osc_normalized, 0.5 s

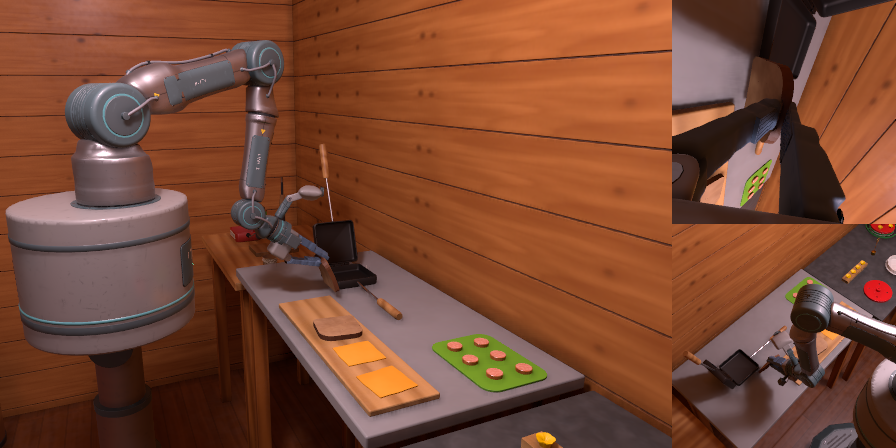R 508 248 114, 81 15 -57, 56 11 82, 7. Base. Camera 250 -1153 568, 20 95 -24, 98 -21 0

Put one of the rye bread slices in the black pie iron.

[0.480, 0.503, -0.008, 0.008, -0.017, -0.007, 0.82, 0.000, 0.000, 0.000]
